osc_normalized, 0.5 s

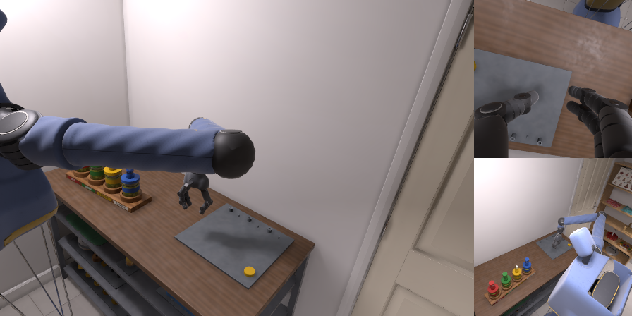R 546 -479 188, -1 3 -100, 1 100 3, 53, tips 0 -38 176, 15 37 178, -15 37 178. Base. Camera -346 -1066 951, 82 38 -44, 46 -88 10

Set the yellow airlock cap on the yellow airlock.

[-0.084, -0.730, -0.201, 0.000, 0.000, 0.000, 0.31, 0.000, 0.000, 0.000, 0.000, 0.000, 0.000, 0.000, 0.000, 0.000, 0.000, 0.000, 0.000]
